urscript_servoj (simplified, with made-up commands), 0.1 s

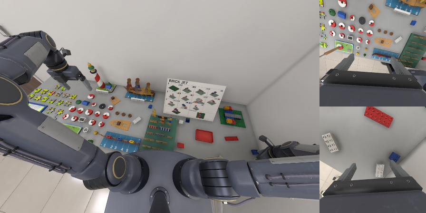R joints 85 29 16 104 -20 31 -91, 190 -576 87, 5 3 -100, 56 -83 0, 101. L joints 10 13 -16 76 -15 83 -24, 416 454 398, 0 0 -100, 0 -100 0, 110. Torso joints 563. Base. Camera 43 4 806, 56 3 -83, 6 -100 0
right: servoj([1.4864, 0.5059, 0.2844, 1.8123, -0.3528, 0.5447, -1.5856])
right: rq_move(20)
left: servoj([0.1727, 0.2201, -0.2769, 1.3349, -0.2589, 1.4472, -0.4255])
left: rq_move(0)
set_torso([0.563])
set_base([0.000, 0.000, 0.0000])

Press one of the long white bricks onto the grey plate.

right: servoj([1.5252, 0.5326, 0.2304, 1.7832, -0.3443, 0.5214, -1.5487])
set_base([0.000, 0.000, 0.0002])
